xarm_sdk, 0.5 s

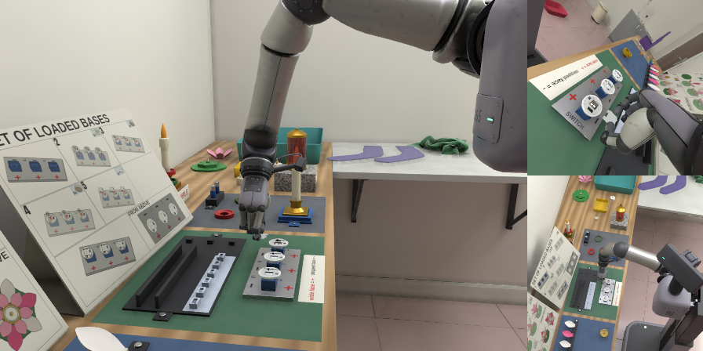R 433 -198 42, 0 0 -100, 1 100 0, 9, tips 14 24 90, 15 54 92, 5 37 59, -9 34 51. Base. Camera 304 532 353, 16 -96 -25, -99 -16 -1
arm.set_servo_cartesian([432.9, -198.1, 41.6, 179.9, 0.0, 179.7])
arm.set_gripper_position(92)
arm.move_thumb(14.3, 24.4, 89.9)
arm.move_index(14.5, 54.3, 91.6)
arm.move_middle(5.2, 37.0, 58.6)
arm.move_ring(-8.5, 34.5, 51.4)
base.move(0.0, 0.0, 0.0)

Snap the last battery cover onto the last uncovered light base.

arm.set_servo_cartesian([410.1, -198.4, 39.6, 179.9, 0.0, 179.7])
arm.set_gripper_position(56)
arm.move_thumb(14.3, 26.4, 89.1)
arm.move_index(14.6, 51.4, 90.5)
arm.move_middle(5.2, 37.0, 57.6)
arm.move_ring(-8.5, 34.3, 50.9)
base.move(0.1, 0.0, 0.0)
